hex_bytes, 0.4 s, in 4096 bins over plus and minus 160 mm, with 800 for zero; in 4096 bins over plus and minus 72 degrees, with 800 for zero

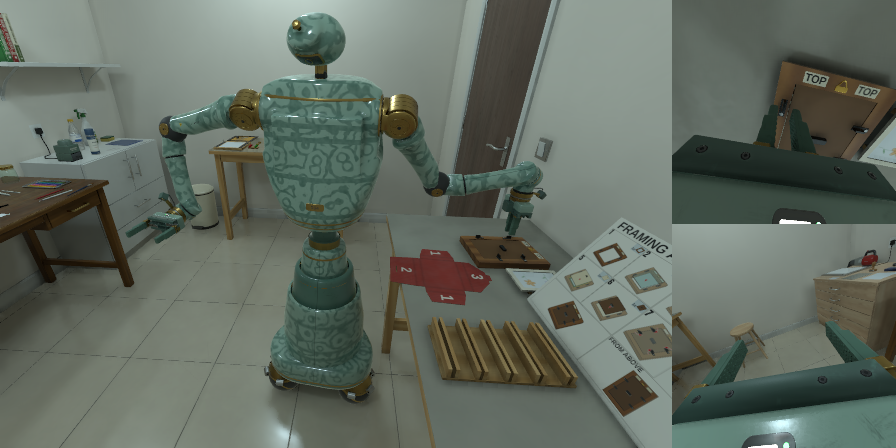R -617 503 894, -32 7 -95, -95 1 32, 110. L 646 514 1008, 0 100 0, -2 0 -100, 18. Base. Camera 573, 1 45 90, 100 -2 0

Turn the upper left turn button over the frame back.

8008008008008008000008187FA891806803800D5B800800800
